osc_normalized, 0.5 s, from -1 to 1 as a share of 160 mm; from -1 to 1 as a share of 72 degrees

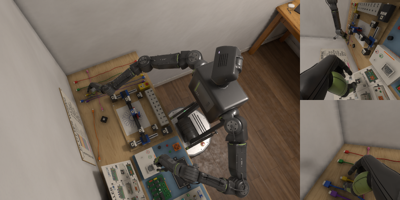R 710 -447 32, 64 1 -76, 1 -100 0, 11, tips 15 29 125, 15 66 126, 7 43 74, -10 40 66, -21 39 59. L 498 228 235, 66 0 -75, 0 100 0, 10, tips 15 -29 124, 15 -64 125, 6 -43 74, -10 -40 66, -22 -39 60. Base. Camera 609 286 1424, -19 -33 -92, -91 42 3

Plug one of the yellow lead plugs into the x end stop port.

[0.060, -0.023, -0.103, 0.000, 0.002, -0.007, 0.78, 0.000, 0.000, 0.000, 0.000, 0.000, 0.000, 0.000, 0.000, 0.000, 0.000, 0.000, 0.000, 0.000, 0.000, 0.000, 0.000, 0.000, 0.000, 0.000, 0.000, 0.000, 0.78, 0.000, 0.000, 0.000, 0.000, 0.000, 0.000, 0.000, 0.000, 0.000, 0.000, 0.000, 0.000, 0.000, 0.000, 0.000, 0.000, 0.000, 0.000]
